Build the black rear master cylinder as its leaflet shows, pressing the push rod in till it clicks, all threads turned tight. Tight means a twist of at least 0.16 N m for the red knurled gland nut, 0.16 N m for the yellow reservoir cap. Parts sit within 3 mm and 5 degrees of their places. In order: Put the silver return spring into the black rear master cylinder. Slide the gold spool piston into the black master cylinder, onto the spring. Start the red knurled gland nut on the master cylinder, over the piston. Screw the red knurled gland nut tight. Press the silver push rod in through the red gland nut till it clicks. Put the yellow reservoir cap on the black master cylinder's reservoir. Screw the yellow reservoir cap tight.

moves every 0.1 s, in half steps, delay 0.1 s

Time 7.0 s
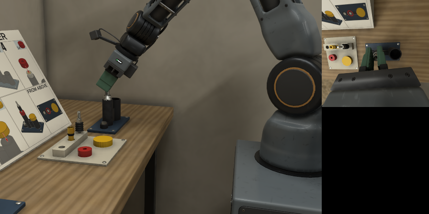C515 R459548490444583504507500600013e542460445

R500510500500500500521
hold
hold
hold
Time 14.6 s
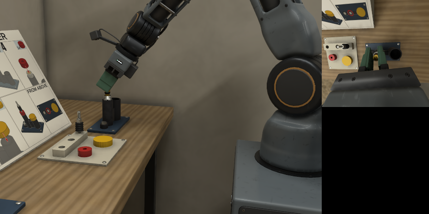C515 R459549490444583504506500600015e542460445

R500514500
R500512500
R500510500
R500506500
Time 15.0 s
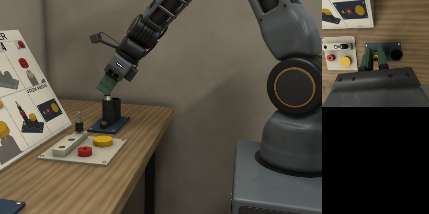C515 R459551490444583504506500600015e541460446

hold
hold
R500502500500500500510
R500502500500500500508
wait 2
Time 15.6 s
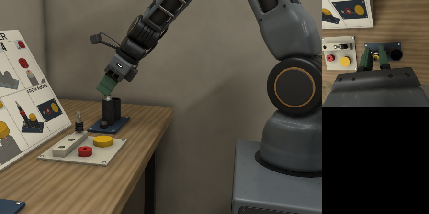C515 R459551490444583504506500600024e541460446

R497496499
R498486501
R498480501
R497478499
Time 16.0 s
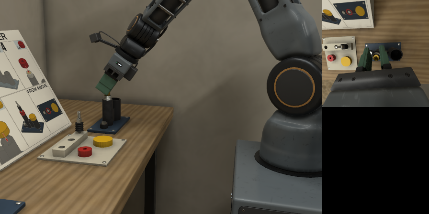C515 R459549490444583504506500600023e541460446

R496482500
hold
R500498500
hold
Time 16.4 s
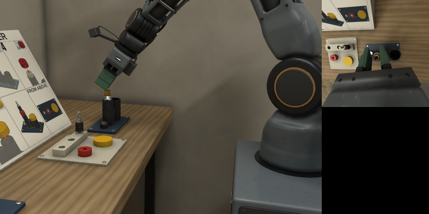C515 R458547490444583504506500600023e542459445

R500500500500500500477
hold
hold
hold
hold
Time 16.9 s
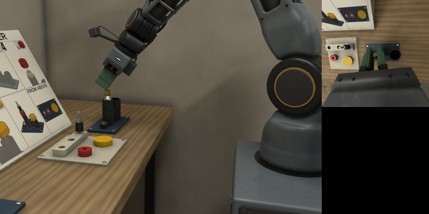C515 R458547490444583504506500600008e542459445

hold
R500504500
R500512500
R500518500
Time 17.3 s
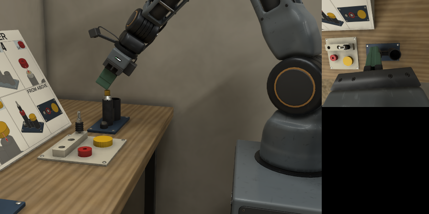C515 R458547490444583504506500600000e542460445

R500518500
R500522500
R500522500
R500518500
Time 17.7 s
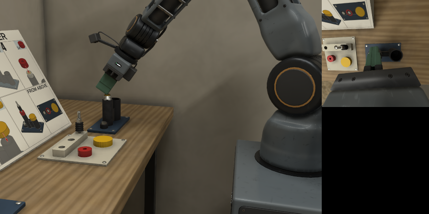C515 R458551490444583504506500600000e540460446

R500512500
hold
hold
R499492491506486494540
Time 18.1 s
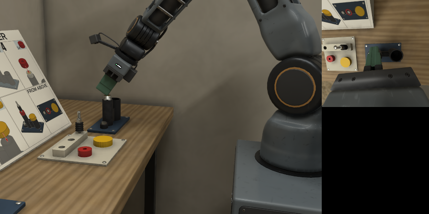C515 R458551490443582504506500600000e540461447

R499474478516470491540
R497470455526448489540
R498486437536430486540
R497504435539418484540
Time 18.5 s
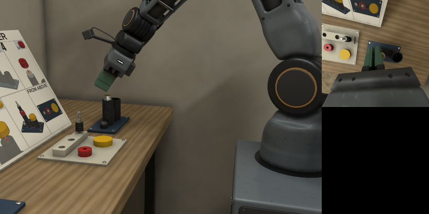C515 R458547483449586500477486596008e542459443

R498510437537416483533
R498514441535414484500
R500514444534414487500
R499516447531412486500
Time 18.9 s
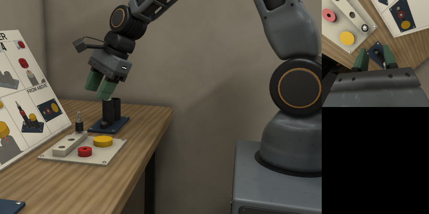C515 R458549470460592496424469557044e541458439

R500516449530412487500
R499518450528412488500
R499518450525410488500
R500518452522410487500
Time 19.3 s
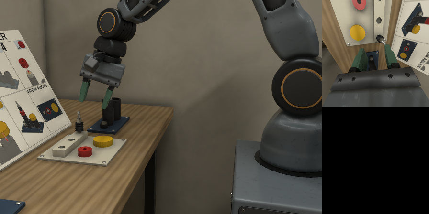C515 R458553459472596495405472490046e538459436

R500520452521410488500
R500524449521408488500
R499524450518408487500
R499526450514410487500
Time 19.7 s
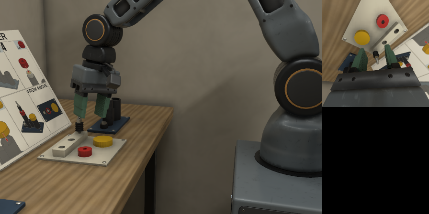C515 R458558448485599496432487428046e533461433

R500528452511414487500
R500530456507424489500
R498530462507436492500
R500530472505450493500
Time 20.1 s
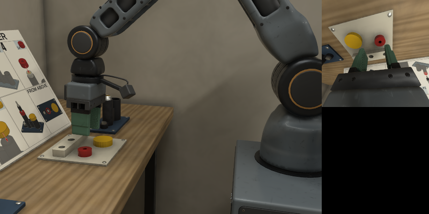C515 R458564438496600498485498401046e527464430

R501528481503464494500
R500518493501480497500
hold
hold
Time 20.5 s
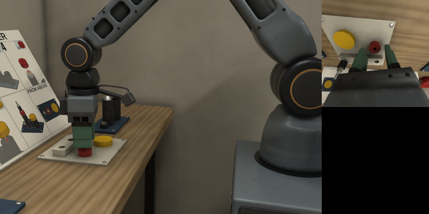C515 R458568435500600500508500400046e523466428

R500500500
R500504500
R500516500
R498530501
R498532501502500499500
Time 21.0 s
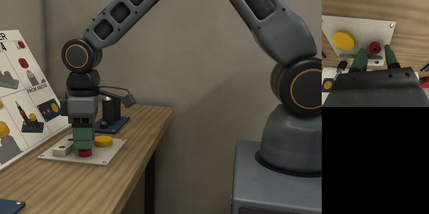C515 R458570435499600500508500400046e523467428

R499524503
R500512500
hold
hold
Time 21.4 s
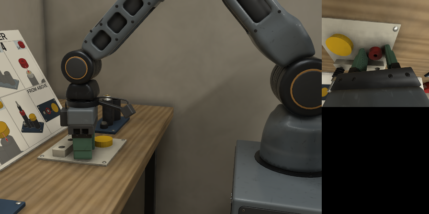C515 R457575435500600501508501400046e520469429

R500500500500500500460
R500500500500500500460
R500500500500500500460
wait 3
R501500502500500500460
R501500502500500500465
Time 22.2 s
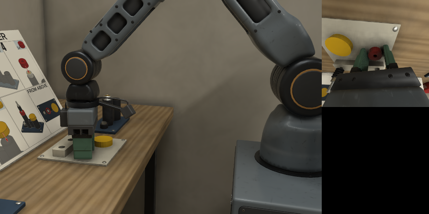C515 R457575435500600501508501400035e520469428

R500500500
hold
hold
hold
R500470504500486500500
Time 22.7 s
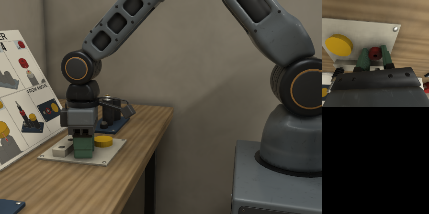C515 R458575435500600501508501400031e520469429

R501438513500466500500
R504420535500438500500
R505420557499416498500
R506432570500406500500
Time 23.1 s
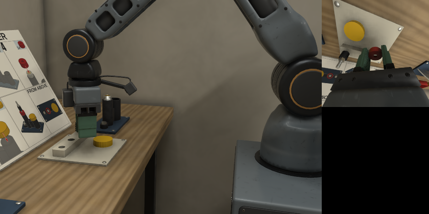C515 R458562440500600500541501409031e525465429

R508446577500402500500
R507458579500402500500
R508466581500402500500
R509472583500402500500
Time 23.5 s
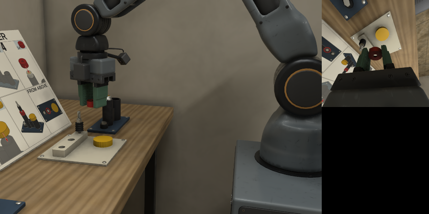C515 R459551457500600500591500458031e531462434

R508476586500402500500
R507484588501404502500
R508490590501410502500
R510498585503422501500
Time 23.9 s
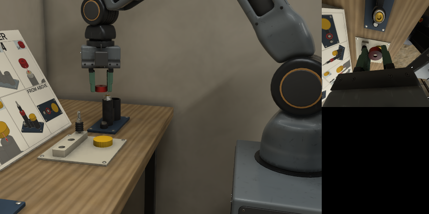C515 R461546476500600500596500528031e531464441

R508508574503438501500
R506520550500458500500
R502528527500474500500
R499520510
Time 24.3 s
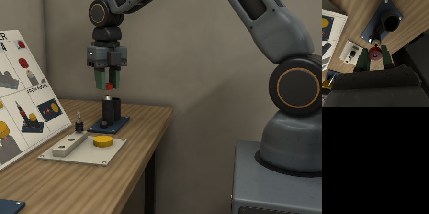C515 R463549489500600500577500564031e529467448

R501508502500496500500
hold
R500498500
hold
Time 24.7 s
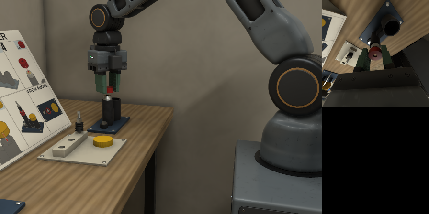C515 R463551490500600500575500566031e528468449

R500504500
R500510500
R498512501
R498512501
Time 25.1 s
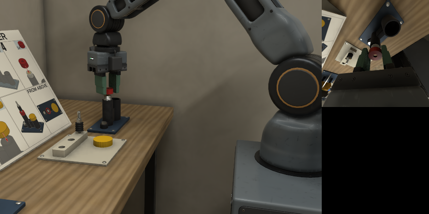C515 R462552490500600500575500566031e528468449

R500512500
R502512499
R500510500
R500510500
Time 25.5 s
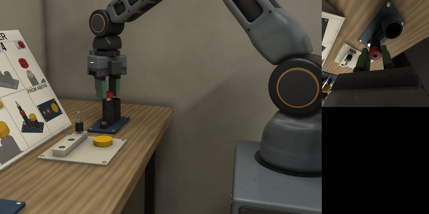C515 R462554490500600500575500566031e527469450

hold
hold
R500504500499550498500
R500502500501598497500
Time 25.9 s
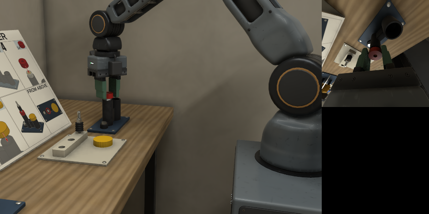C515 R462555490500600500577500563031e527469450

R498500501501618497500
R498500501502620499500
R498500501502620499500
R500500500499620498500
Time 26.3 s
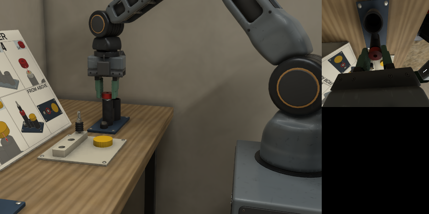C515 R462555490500600500598500482031e527469450

R501500502499620498500
R501500502501618497500
R501500502501618497500
R500500500499620498500
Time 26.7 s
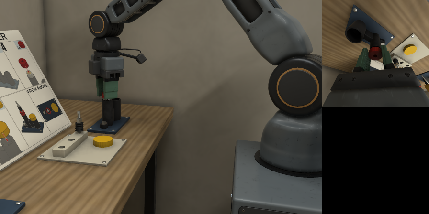C515 R462555490500600500548500412031e527469450

R500500500500620500500
R501500502500620500500
R501500502500620500500
R501500502500620500500
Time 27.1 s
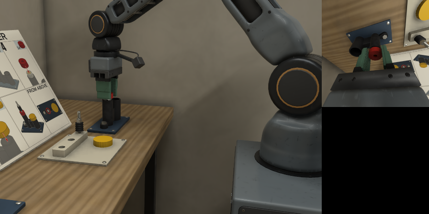C515 R462555490500600500462500408031e527470450

R501500502499618498500
R500500500499618498500
R500500500502620499500
R500500500502620499500
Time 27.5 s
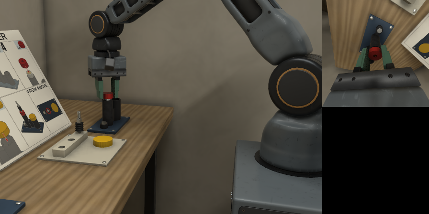C515 R462555490500600500404500471031e527470450

R500500500502618499500
R500500500501620497500
R500500500499620498500
R500500500500620500500
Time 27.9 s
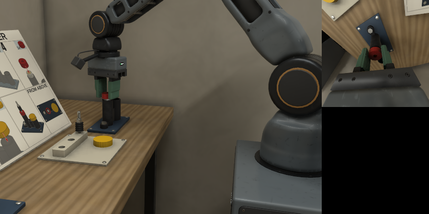C515 R462555490500600500418500557031e527470450

R500500500502618499500
R500500500501618497500
R500500500500620500500
R500500500500612500510
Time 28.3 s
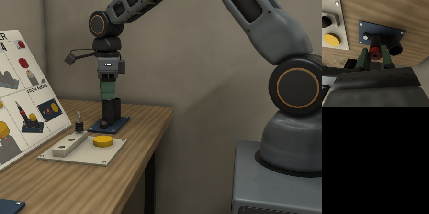C515 R463555490501600500491500600031e527470450

R500500500500570500500
R500500500500526500500
hold
hold
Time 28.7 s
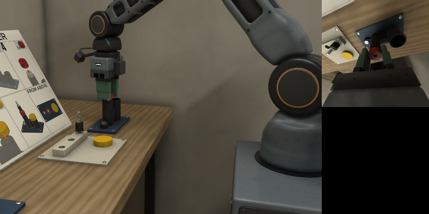C515 R462555490500600500534500594036e527470450

hold
R500500500500492500500
R500500500500452500500
R500500500500408500500
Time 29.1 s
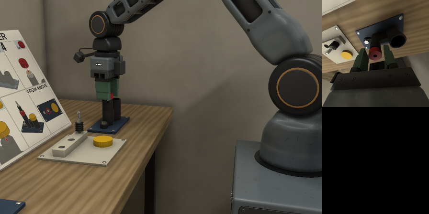C515 R463555490500600500528500596041e527470450

R500500500500386500500
R498500501500384500500
R499500503498384501500
R501500502498382501500
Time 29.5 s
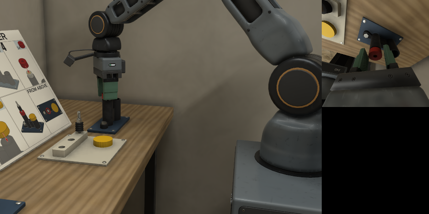C515 R462555490501600500448500585041e527470450

R500500500498382501500
R499500498500384500500
R500500500500384500500
R500500500500382500500
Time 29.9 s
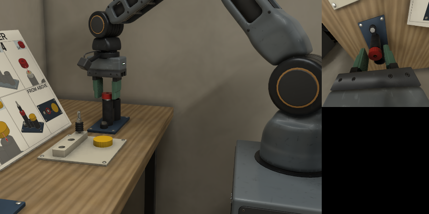C515 R462555490501600500401501515041e527470450

R500500500498382501500
R500500500498384501500
R500500500500384500500
R500500500500384500500
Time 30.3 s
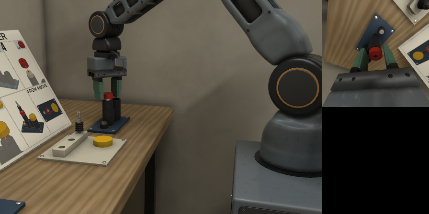C515 R462555490501600500425500434041e527470450

R499500498498382501500
R500500500498382501500
R500500500500384500500
R500500500500384500500
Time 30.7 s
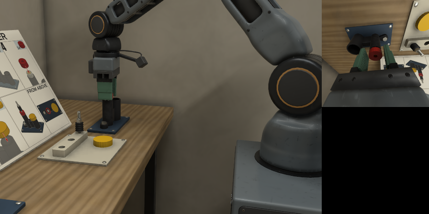C515 R462555490501600500503500400041e527470450

R499500498500382500500
R500500500498390501500
R500500500498432501500
R500500500500476500500
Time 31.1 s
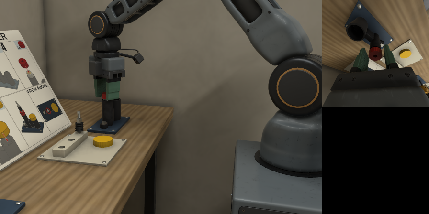C515 R462555490501600500574499433041e527470450

hold
hold
R500500500500500500460
hold
hold
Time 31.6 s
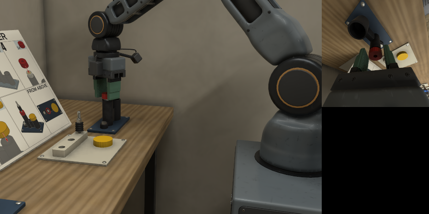C515 R462555490501600500577499436041e527470450

hold
hold
hold
R501500502500508500500
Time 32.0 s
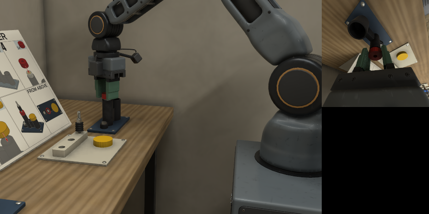C515 R462555490501600500577499436031e527470450

R501500502500550500500
R501500502500594500500
R501500502502612499500
R501500502502616499500
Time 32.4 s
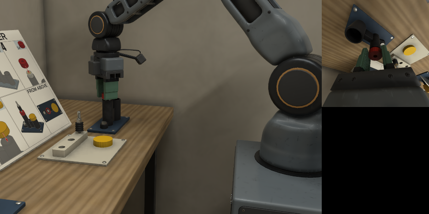C515 R462555490501600500550499413031e527470450

R501500502502616499500
R501500502500618500500
R501500502502618499500
R501500502502616499500
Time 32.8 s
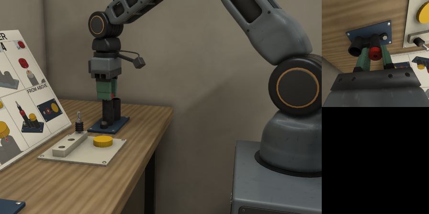C515 R462555490500600500466500406031e527470450

R500500500502616499500
R500500500502618499500
R500500500502618499500
R500500500502616499500
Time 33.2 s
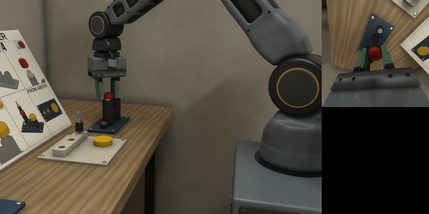C515 R462555490500600500406500465031e527470450

R500500500502616499500
R500500500500616500500
R500500500499618498500
R500500500499618498500
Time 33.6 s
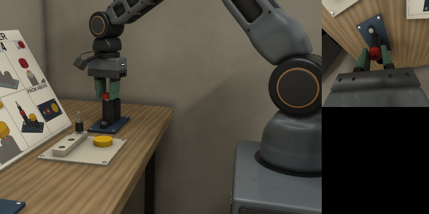C515 R462555490500600500413500549030e527470450

R500500500502618499500
R500500500502618499500
R500500500500616500500
R500500500500608500510
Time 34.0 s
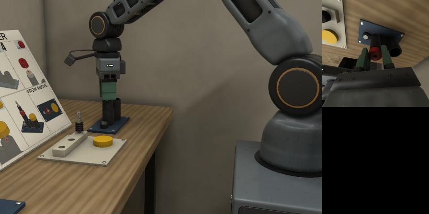C515 R463555490501600500482500598030e527470450

R500500500500570500500
hold
hold
hold
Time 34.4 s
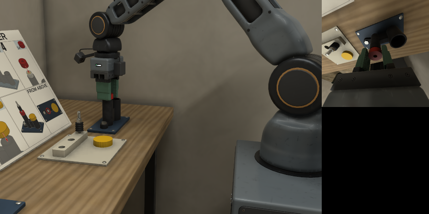C515 R463555490500600500534500594036e527470450

hold
R500500500500492500500
R500500500500452500500
R500500500500408500500
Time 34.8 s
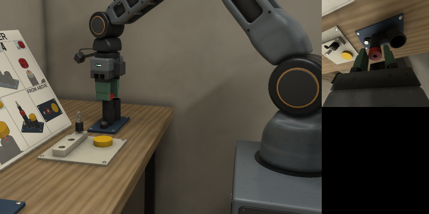C515 R463555490500600500532500595040e527470450

R498500501500388500500
R498500501500384500500
R500500500498382501500
R500498500498382501500
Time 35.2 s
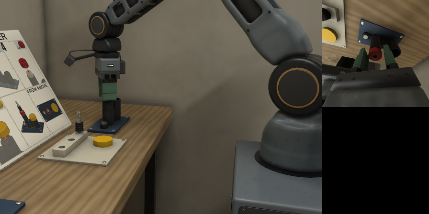C515 R462556490500600500458500591040e527470450

R501498502500384500500
R500500500500384500500
R500500500500382500500
R500500500500382500500
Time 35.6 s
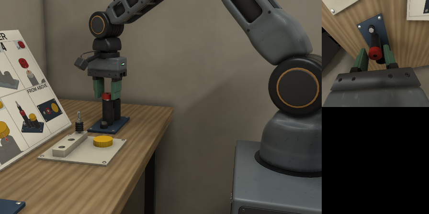C515 R462555490500600500403500526040e527470450

R500500500498384501500
R499500498498384501500
R498500501500382500500
R500500500500382500500
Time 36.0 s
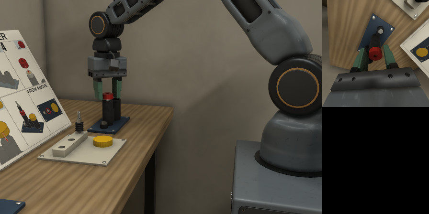C515 R462555490500600500418500442040e527470450

R500500500500384500500
R500500500500384500500
R499500498500382500500
R499500498498384501500
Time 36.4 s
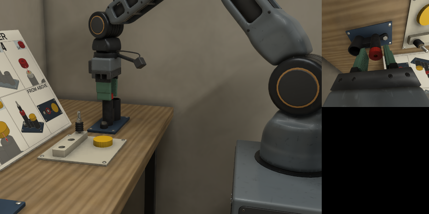C515 R462555490501600500492500400040e527470450

R500500500498384501500
R503500501500392500500
R502500499500430500500
hold
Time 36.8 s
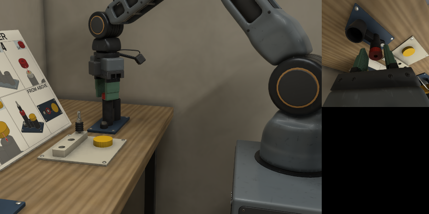C515 R462555490500600500562500422040e527470450

hold
hold
R500500500500500500460
hold
hold
